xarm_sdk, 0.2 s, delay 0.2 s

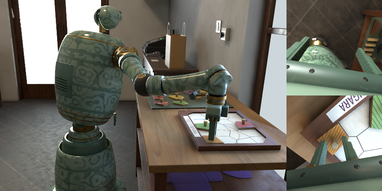R 50 -782 842, 0 0 -100, 91 41 0, 36. L 348 255 492, -1 0 -100, 65 -76 0, 110. Base. Camera -758 -1239 1243, 68 68 -28, 71 -70 2
right.set_servo_cartesian([50.3, -782.5, 842.1, -179.9, -0.2, 114.4])
right.set_gripper_position(280)
left.set_servo_cartesian([347.9, 254.9, 491.5, -179.9, 0.4, 40.2])
left.set_gripper_position(850)
base.move(0.0, 0.0, 0.0)

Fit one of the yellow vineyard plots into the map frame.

right.set_servo_cartesian([52.3, -781.3, 856.9, -179.9, -0.2, 114.4])
left.set_servo_cartesian([347.9, 255.0, 491.4, -179.9, 0.5, 40.2])
